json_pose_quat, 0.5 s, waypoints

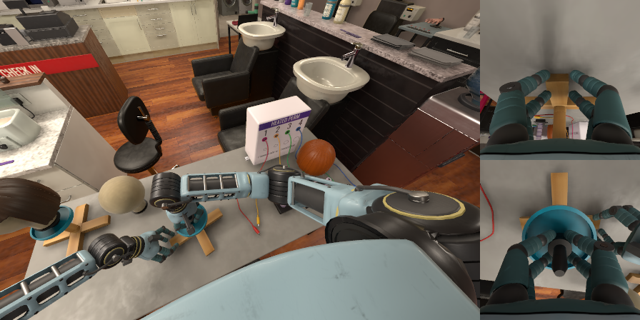R 347 69 138, 0 0 -100, -21 98 -1, 11, tips 19 -13 130, 19 14 130, -19 16 130, -19 -15 130. L 327 177 26, 7 -43 -90, 98 18 -1, 28, tips 18 22 131, 19 -22 131, -19 -22 131, -19 23 131. Base. Camera 119 -27 710, 55 -23 -80, -38 -92 0
{"right": {"position": [0.347, 0.069, 0.138], "rotation": [0.001, -0.104, 0.995, -0.002], "gripper": 0.011, "thumb": [0.019, -0.013, 0.130], "index": [0.019, 0.014, 0.130], "middle": [-0.019, 0.016, 0.130], "ring": [-0.019, -0.015, 0.130]}, "left": {"position": [0.327, 0.177, 0.026], "rotation": [0.170, 0.623, 0.749, -0.148], "gripper": 0.028, "thumb": [0.018, 0.022, 0.131], "index": [0.019, -0.022, 0.131], "middle": [-0.019, -0.022, 0.131], "ring": [-0.019, 0.023, 0.131]}, "base": [0.000, 0.000, 0.000]}

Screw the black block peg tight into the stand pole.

{"right": {"rotation": [0.000, -0.105, 0.994, -0.003], "gripper": 0.035, "thumb": [0.019, -0.025, 0.131], "index": [0.019, 0.025, 0.131], "middle": [-0.019, 0.025, 0.131], "ring": [-0.019, -0.026, 0.131]}, "left": {"position": [0.327, 0.179, 0.019], "rotation": [0.167, 0.625, 0.750, -0.140], "gripper": 0.029, "thumb": [0.019, 0.022, 0.131], "index": [0.019, -0.023, 0.131], "middle": [-0.019, -0.028, 0.134]}}
